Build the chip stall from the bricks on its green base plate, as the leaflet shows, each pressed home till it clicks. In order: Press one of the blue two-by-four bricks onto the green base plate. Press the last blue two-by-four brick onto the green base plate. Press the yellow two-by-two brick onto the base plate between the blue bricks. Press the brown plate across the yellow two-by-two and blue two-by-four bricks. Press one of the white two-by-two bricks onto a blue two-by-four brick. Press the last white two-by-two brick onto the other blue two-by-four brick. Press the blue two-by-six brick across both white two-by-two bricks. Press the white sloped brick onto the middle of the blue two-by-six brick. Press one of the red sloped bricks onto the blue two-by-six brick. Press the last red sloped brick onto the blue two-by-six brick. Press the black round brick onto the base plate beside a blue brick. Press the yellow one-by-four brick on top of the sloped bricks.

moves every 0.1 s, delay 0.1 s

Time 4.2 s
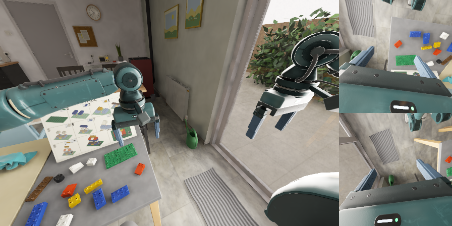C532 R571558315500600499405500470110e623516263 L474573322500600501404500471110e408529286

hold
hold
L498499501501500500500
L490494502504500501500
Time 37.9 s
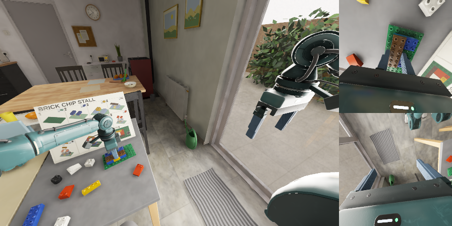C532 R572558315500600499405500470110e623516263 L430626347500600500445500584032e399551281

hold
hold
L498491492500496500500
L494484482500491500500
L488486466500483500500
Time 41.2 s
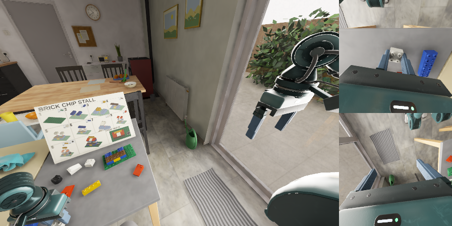C532 R572558315500600499405500470110e623517263 L408626286500600500401500483031e365548228

L514486546500493500500
L516492551500492500500e513498549
L517495551500492500500e517499549
L517496551500492500500e520501546
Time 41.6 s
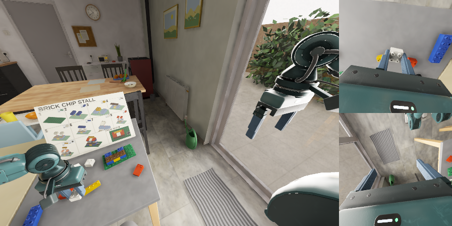C532 R572558315500600499405500470110e623516263 L413621303500600499404500473031e369547242

L517496551500492500500e523501544
L516496552501492501500e526502542
L516496553501492501500e529502540
L516497551501492500500e533503540
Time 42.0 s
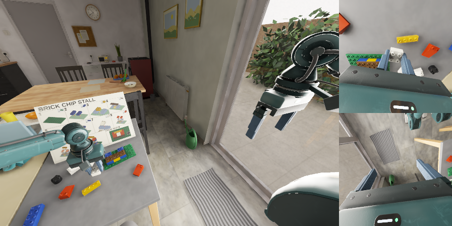C532 R572558315500600499405500470110e623516263 L422620328500600499408499461031e382548266

L516498552501492500500e536504537
L516499551501492500500e541504537
L515502549501492501500
L513505543501493501500
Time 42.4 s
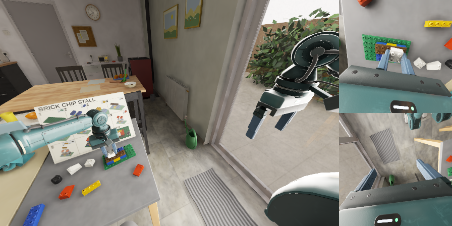C532 R572558315500600499405500470110e623516263 L429619349500600498413499450031e399550282

L509510531501495500500
L505512519501497500500
L501510508
L499506503
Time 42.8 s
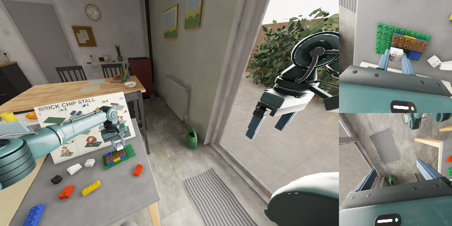C532 R572558315500600499405500470110e623516263 L433624358500600499416500445031e411553288

hold
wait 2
L500502499
L500503499500499500500
L499503499
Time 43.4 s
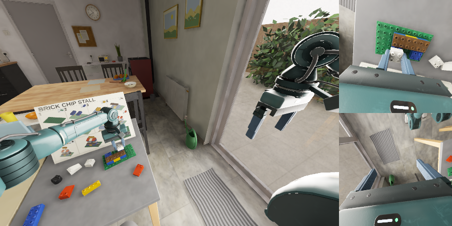C532 R572558315500600499405500470110e623517263 L432624358500600499416500446031e411554288

L499503499
L500503499
L500504500
L500507500
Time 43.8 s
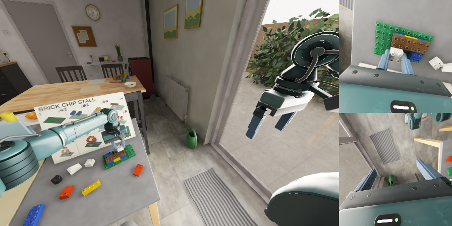C532 R572558315500600499405500470110e623517263 L432626358500600499417500445031e411555287

L500509500
L500512500
L500512500
L500513500
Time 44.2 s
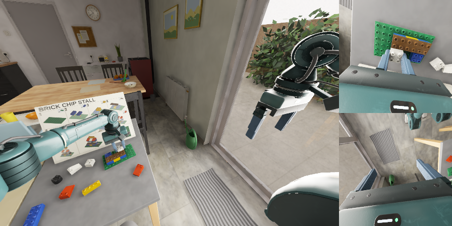C532 R571558315500600499405500470110e623517264 L432627358501600499417500445031e412556288

hold
hold
L500507500
L500502500
L500501500
